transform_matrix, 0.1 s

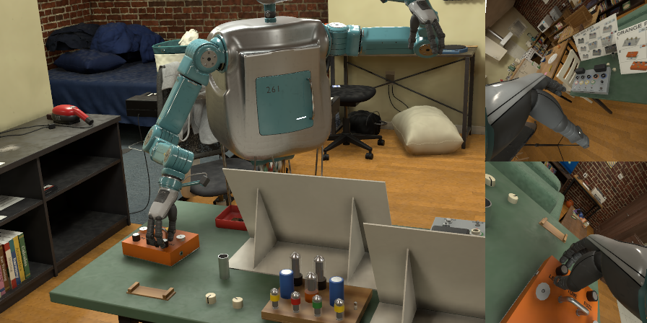R 402 -521 67, 0 -1 -100, 56 -83 0, 29, tips 15 25 124, 24 69 125, 6 70 125. L 415 315 492, 0 0 -100, -100 0 0, 96, tips 15 12 123, 21 -106 124, 4 -106 125. Base. Camera 1996 -953 807, -88 37 -31, 41 91 -6
right matrix: 0.830 0.557 -0.004 0.402 0.557 -0.830 -0.008 -0.521 -0.008 0.004 -1.000 0.067; gripper: 0.029; thumb: 0.015 0.025 0.124; index: 0.024 0.069 0.125; middle: 0.006 0.070 0.125
left matrix: 0.000 -1.000 -0.001 0.415 -1.000 0.000 -0.001 0.315 0.001 0.001 -1.000 0.492; gripper: 0.096; thumb: 0.015 0.012 0.123; index: 0.021 -0.106 0.124; middle: 0.004 -0.106 0.125
base: 0.000 0.000 0.000

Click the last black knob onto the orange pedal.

right matrix: 0.830 0.557 -0.004 0.402 0.557 -0.830 -0.008 -0.521 -0.008 0.004 -1.000 0.072; gripper: 0.030
